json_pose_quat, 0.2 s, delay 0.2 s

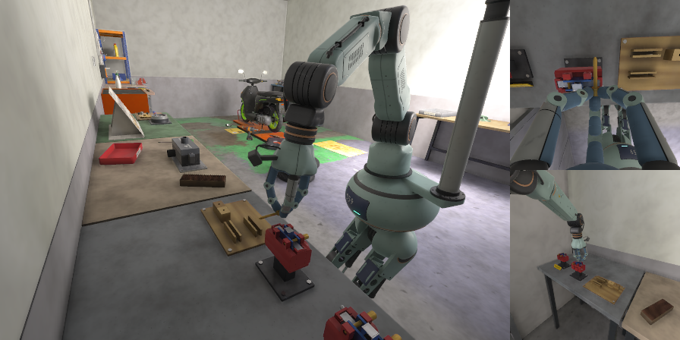R 492 329 155, 11 2 -99, -27 -96 -5, 3, tips 0 -11 146, 11 6 146, -5 3 145. Base. Camera 658 754 428, -21 -90 -38, -98 21 4
{"arm": {"position": [0.492, 0.329, 0.155], "rotation": [0.016, -0.989, 0.136, -0.054], "gripper": 0.003, "thumb": [0.000, -0.011, 0.146], "index": [0.011, 0.006, 0.146], "middle": [-0.005, 0.003, 0.145]}, "base": [0.000, 0.000, 0.000]}

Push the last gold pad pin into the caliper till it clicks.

{"arm": {"position": [0.457, 0.335, 0.146], "rotation": [0.025, -0.991, 0.121, -0.059], "gripper": 0.000, "thumb": [0.001, 0.000, 0.140], "index": [0.001, -0.005, 0.139], "middle": [-0.001, -0.001, 0.142]}}
